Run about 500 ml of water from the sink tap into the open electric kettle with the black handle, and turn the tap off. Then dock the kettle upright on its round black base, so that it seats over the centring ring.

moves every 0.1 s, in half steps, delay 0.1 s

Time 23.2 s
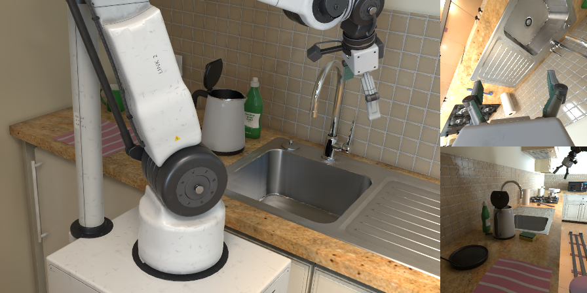C524 R583594530526589537478469592126e455511454

hold
R500504500
R500516500e500516500
R500532500e500534500
R500550500e500548500
R500560500e503550500
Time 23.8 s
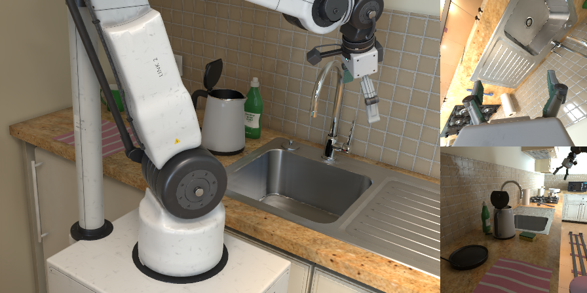C524 R583597530526589537478469592126e455513454

R500558500e501550502
R500554500e501550502
R500552500e500550500
R500552500e500550500
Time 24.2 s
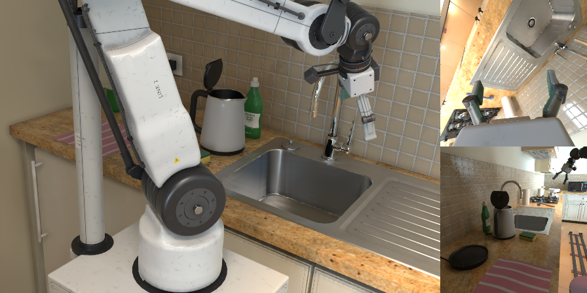C524 R583609530526589537478469592126e455525454

R500550500e500550500
R500548500e500550500
R500544500e499550498
R500534500e496550498
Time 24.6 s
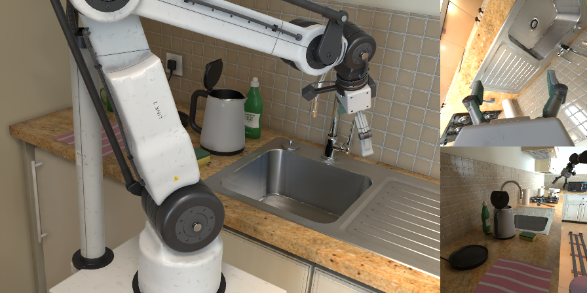C524 R583617530526589537478469592126e455532454

hold
hold
hold
hold
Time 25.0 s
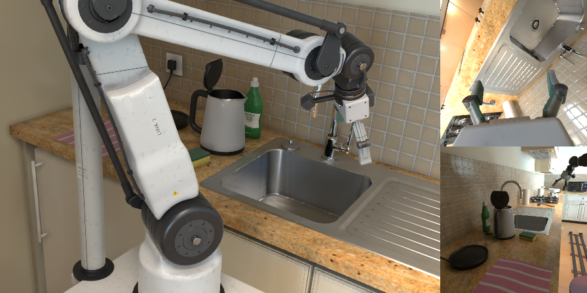C524 R583621530526589537478469592126e455538454

hold
hold
B500503500
B500511500
B500523500
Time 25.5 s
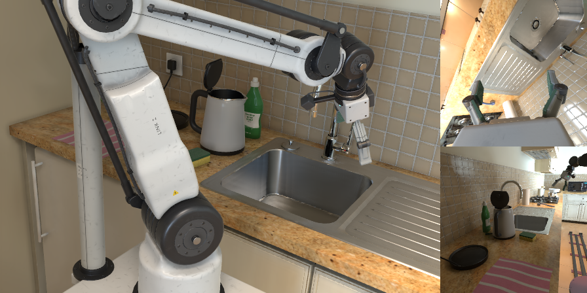C524 R583621531526589537478468592126e453538455

B500535500
B500546500
B500554500
B500560500
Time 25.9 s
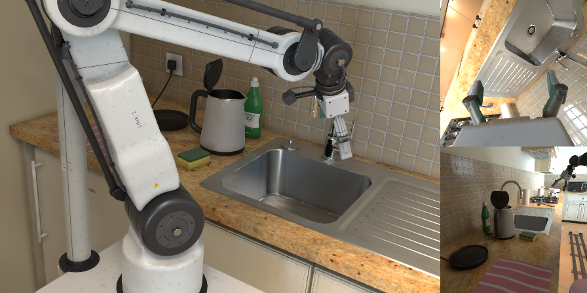C524 R572621538526589537478468592126e443538462

B501563500
B501564500
B500562500
B500559500
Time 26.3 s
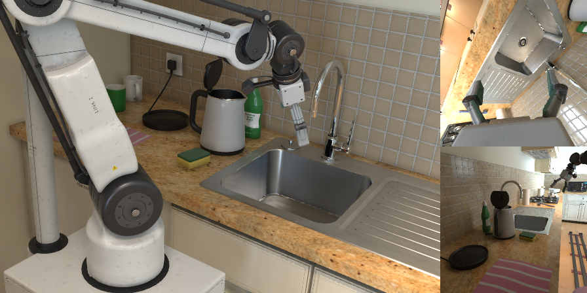C524 R546621556526589537478469592126e415538482

B500553500
B500544500
B500534500
B500523500
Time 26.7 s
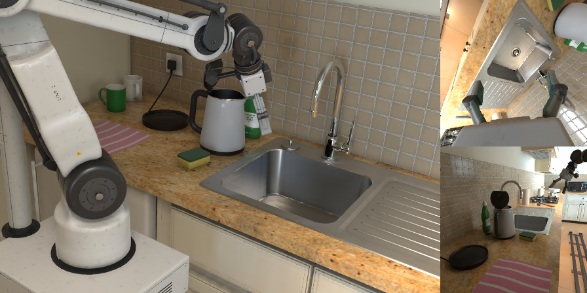C524 R529621567526589536478469592126e401538491

B500511500
hold
hold
hold
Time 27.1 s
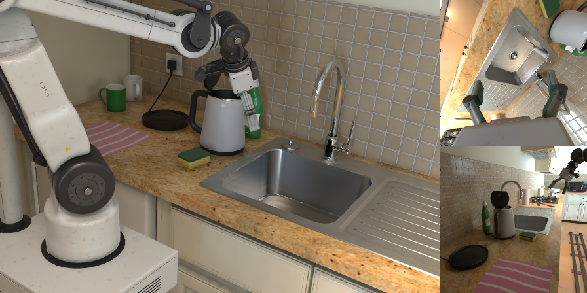C524 R525621571526589536478469592126e396538495

hold
hold
R495502510501506502500
R487504522504514505500
R477506541508524509500
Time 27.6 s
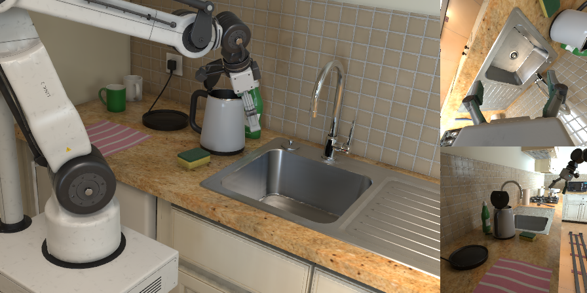C524 R524621572526589536480468593126e396538494

R469508556512532511495
R464508565513538512500
R463510568513540512493
R462510569513540515500
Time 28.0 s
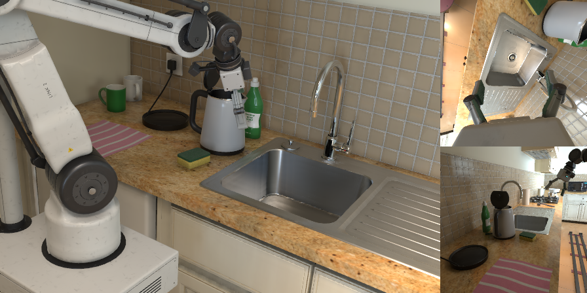C524 R520622580528589537498462593121e398538490

R463510571515540514500
R462508569515540514500
R462510569515540514494
R462510569515542514500
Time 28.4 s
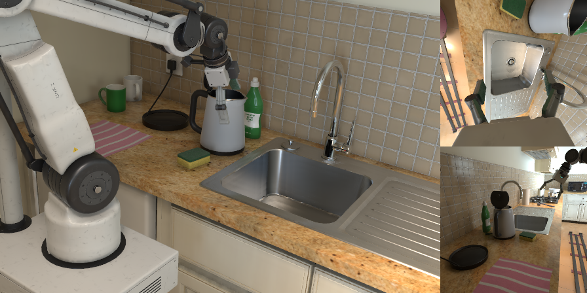C524 R513624593530588537525456586119e404537487

R462510569515542514496
R460510571513540515500
R462510569513540515495
R462510569513540515500
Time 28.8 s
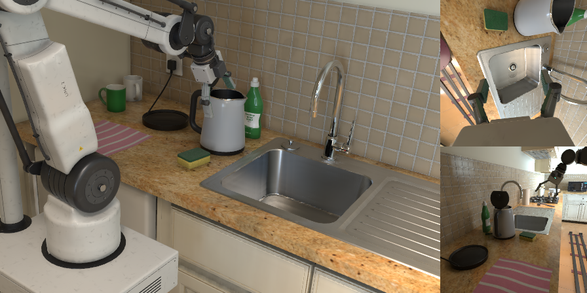C524 R505626607532588536552452571107e413535488

R462510569515542514495
R462510569515542514500
R462510569515540514495
R462510569515540514500
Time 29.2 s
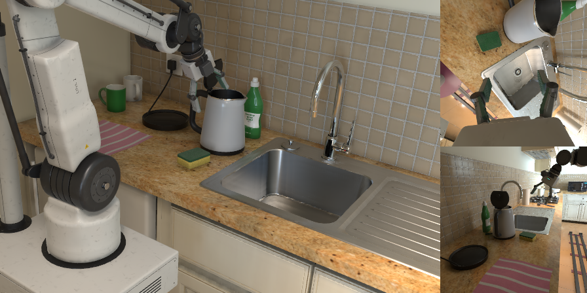C524 R498628619534588535572452550097e421533493

R462510569515540514493
R462510569513542515500
R462510569513540515492
R460510571513540515500
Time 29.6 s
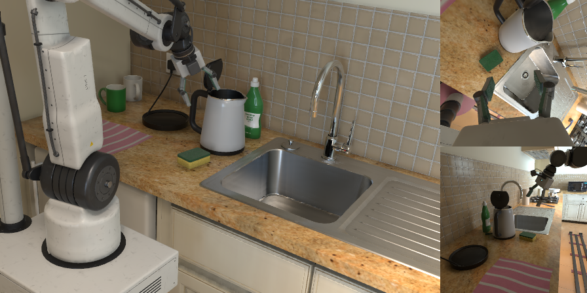C524 R491630632535588533586456526085e427532502

R462512569515540514492
R462512569515542514500
R462510569515542514490
R459510569513540515500
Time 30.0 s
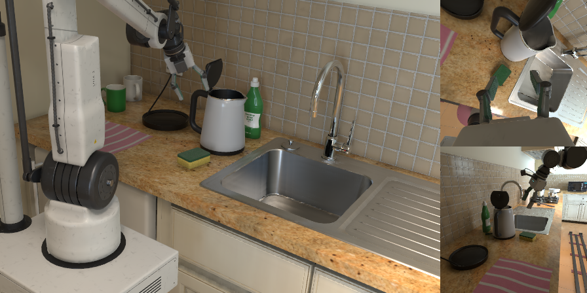C524 R485632643536588532592461502073e430531511

R459512569513540515490
R459512569515540514500
R462510569515540514500
R469502571515540514500
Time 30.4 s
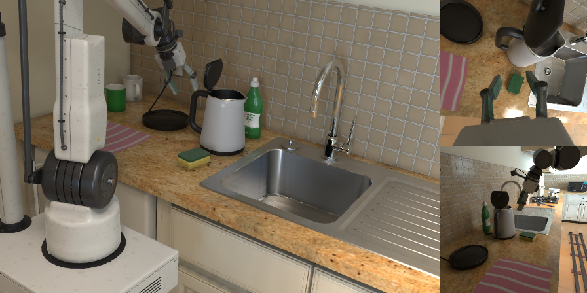C524 R477634657536588530592472472056e433532525

R481496574513538515500
R501500572510532512500
R518512567508524509500
R526536554
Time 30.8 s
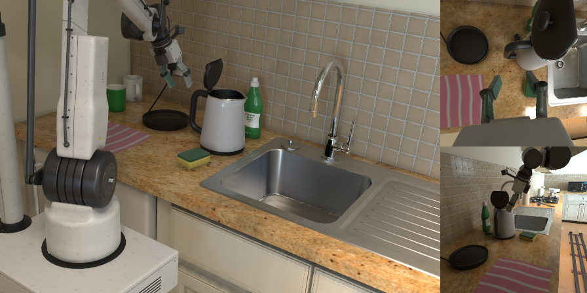C524 R474634669536589528586481452056e434534535

R524556543
R518554530
R510540518
R505522509
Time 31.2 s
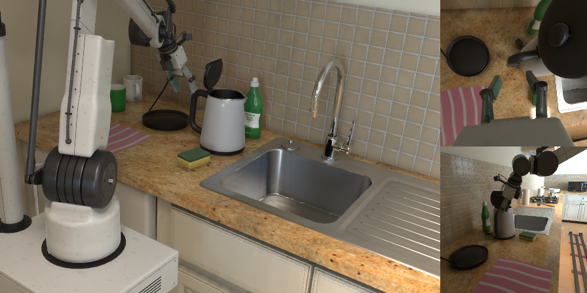C524 R479642677535589528583484447056e436537546

hold
R501504502500502500500
hold
hold
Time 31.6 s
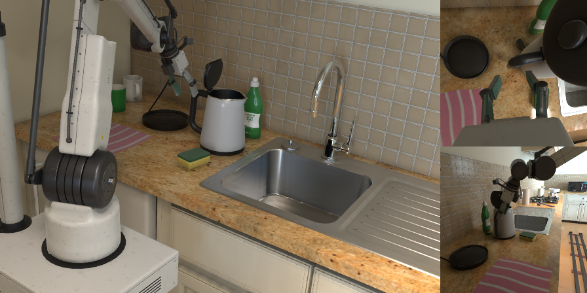C524 R479645678535589528583484447056e437538548

hold
R503508503
R505520509
R510538515
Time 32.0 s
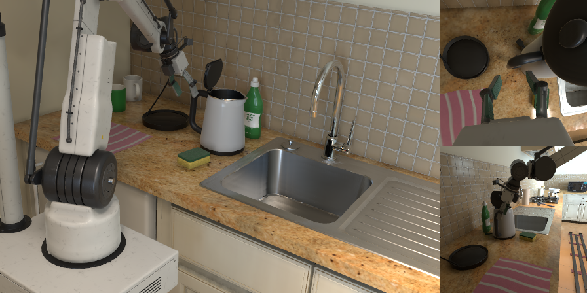C524 R480646679536589528583484446056e437538550

R514554522
R515566527
R515570530
R516566528
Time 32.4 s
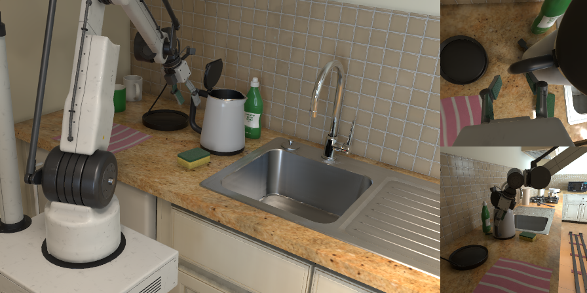C524 R482657684536589528583484446056e439542559

R515560527
R514544522
R511530519500500500490
R509516511
